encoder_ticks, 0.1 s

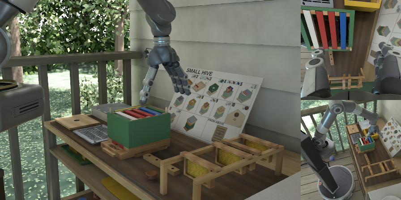R joints 53 31 23 102 -30 53 -1, 527 -322 213, 6 -4 -100, 81 -58 8, 152, tips 0 -93 176, 30 90 178, 0 90 178, -30 91 178. Torso joints 797. Base. Camera -542 -611 445, 93 30 -23, 30 -95 0
2646,2405,2306,3206,1705,2652,2041,152,0,-93,176,30,90,178,0,90,178,-30,91,178,797,0,0,2048

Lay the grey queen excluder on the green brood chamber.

2613,2379,2309,3236,1710,2656,2077,152,0,-93,176,30,91,178,0,90,178,-30,91,178,797,0,0,2048
